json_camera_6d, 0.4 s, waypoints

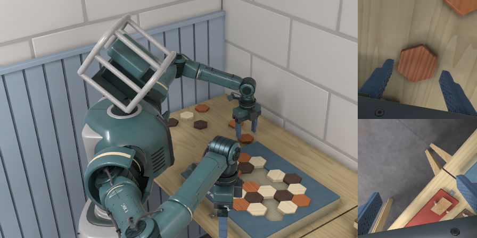R 117 254 1314, 4 86 51, 12 -51 85, 110. L 276 53 2085, 4 86 51, 85 -30 43, 68. Base. Camera 1153, -4 -86 -51
{"right": {"position": [0.117, 0.254, 1.314], "rotation": [-0.992, -0.024, 0.126, 0.121, -0.508, 0.853], "gripper": 0.110}, "left": {"position": [0.276, 0.053, 2.085], "rotation": [-0.523, -0.420, 0.741, 0.851, -0.296, 0.433], "gripper": 0.068}, "base": [0.000, 0.000, 0.000]}

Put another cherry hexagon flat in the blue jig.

{"right": {"position": [0.117, 0.253, 1.315], "rotation": [-0.992, -0.024, 0.126, 0.121, -0.508, 0.853], "gripper": 0.110}, "left": {"position": [0.276, 0.069, 2.095], "rotation": [-0.516, -0.424, 0.745, 0.856, -0.291, 0.427], "gripper": 0.068}, "base": [0.000, 0.000, 0.000]}
